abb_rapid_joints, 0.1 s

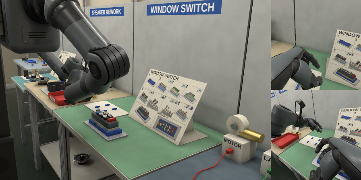R joints 18 58 -92 125 -42 -31 132, 249 43 171, -18 66 -73, 96 27 1, 32, tips 17 14 109, 27 79 110, 6 44 75, -13 40 67. L joints 16 70 -74 117 -37 -42 165, 462 150 172, 35 -61 -71, -87 -50 0, 12, tips 17 -27 123, 25 -66 125, 6 -44 75, -13 -41 66. Torso joints 886. Base. Camera -178 -1046 521, 55 79 -26, 82 -57 2
T_ROB_R: MoveAbsJ [17.8,57.7,-92.3,125.1,-42.2,-30.5,131.7], vmax, fine, tool0;
T_ROB_R: g_MoveTo 31.6;
T_ROB_R: Set_thumb [17.1,13.5,108.9];
T_ROB_R: Set_index [26.9,79.3,110.3];
T_ROB_R: Set_middle [5.6,43.9,74.7];
T_ROB_R: Set_ring [-13.1,40.3,66.9];
T_ROB_L: MoveAbsJ [16.0,70.1,-73.8,116.6,-37.3,-41.7,164.8], vmax, fine, tool0;
T_ROB_L: g_MoveTo 11.6;
T_ROB_L: Set_thumb [16.8,-26.7,123.5];
T_ROB_L: Set_index [25.2,-66.1,124.9];
T_ROB_L: Set_middle [5.6,-43.7,74.9];
T_ROB_L: Set_ring [-13.2,-40.7,66.4];
Set_torso [886.0];
Set_base [0.0,0.0,0.0];

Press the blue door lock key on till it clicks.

T_ROB_R: MoveAbsJ [16.5,58.3,-91.6,124.2,-45.6,-26.9,133.6], vmax, fine, tool0;
T_ROB_R: g_MoveTo 31.8;
T_ROB_R: Set_thumb [17.1,13.3,108.9];
T_ROB_R: Set_index [26.7,80.0,110.0];
T_ROB_R: Set_middle [5.6,44.1,74.9];
T_ROB_R: Set_ring [-13.1,40.3,67.0];
T_ROB_L: Set_thumb [16.8,-26.2,123.5];
T_ROB_L: Set_index [25.4,-66.7,125.0];
T_ROB_L: Set_middle [5.6,-43.7,75.0];
T_ROB_L: Set_ring [-13.3,-40.6,65.7];
